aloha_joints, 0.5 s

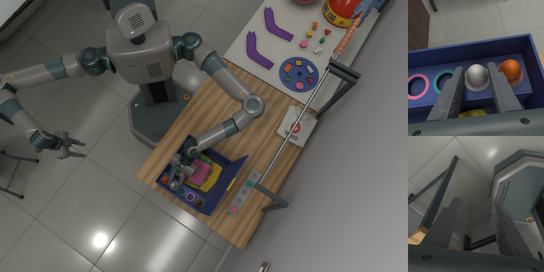R joints 88 87 -90 123 -75 77 -56, 420 -408 113, 0 34 -94, -100 1 0, 51. L joints 92 36 -108 111 49 -39 53, 683 32 92, 51 -49 -70, -70 -72 0, 38. Torso joints 634. Base. Camera 907 132 1586, -29 7 -95, 18 98 1
[1.611, 0.624, -1.890, 1.936, 0.857, -0.674, 0.930, 0.30, 1.539, 1.523, -1.571, 2.147, -1.303, 1.340, -0.976, 0.40, 0.634, 0.000, 0.000, 0.000]

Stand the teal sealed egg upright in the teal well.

[1.634, 0.631, -1.891, 1.949, 0.878, -0.679, 0.926, 0.30, 1.529, 1.523, -1.587, 2.147, -1.316, 1.319, -0.981, 0.40, 0.643, 0.000, 0.000, 0.000]
